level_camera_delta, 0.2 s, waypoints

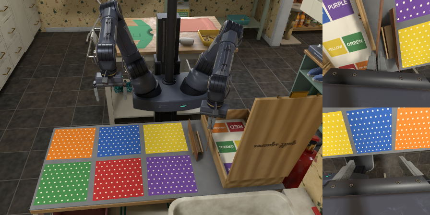R -210 726 982, 0 100 0, -99 0 -11, 110. L 237 811 895, 0 100 0, -97 0 25, 3. Base. Camera 946, 1 62 78, 100 -2 0

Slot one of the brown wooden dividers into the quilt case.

R500500500500500500500 L519500490500517500498 B500500500
